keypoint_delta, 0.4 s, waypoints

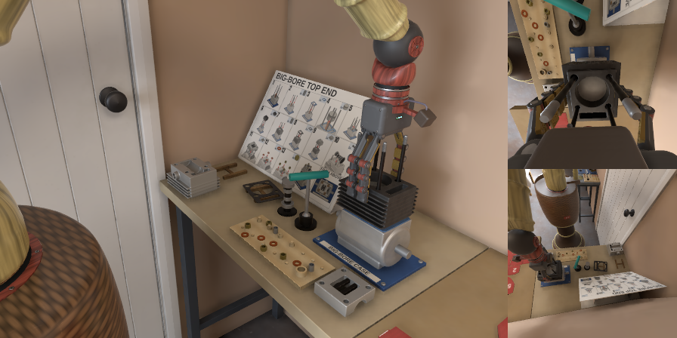R 249 398 744, 0 100 0, 81 0 58, 101. Base. Camera 562, 0 44 90, 100 0 0

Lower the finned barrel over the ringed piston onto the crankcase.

R502494498507500506493499496
